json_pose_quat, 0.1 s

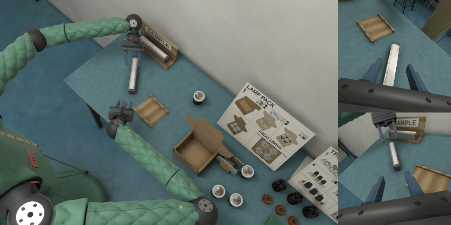R 599 48 160, 60 60 -53, 71 -71 0, 48. L 777 231 120, -48 -53 -70, -74 68 0, 58. Base. Camera 329 -516 1470, 29 28 -92, 77 -63 5
{"right": {"position": [0.599, 0.048, 0.160], "rotation": [0.186, -0.808, -0.335, -0.448], "gripper": 0.048}, "left": {"position": [0.777, 0.231, 0.120], "rotation": [0.356, 0.371, -0.843, 0.157], "gripper": 0.058}, "base": [0.000, 0.000, 0.000]}

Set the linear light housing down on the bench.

{"left": {"position": [0.785, 0.241, 0.144], "rotation": [0.357, 0.371, -0.843, 0.157]}}
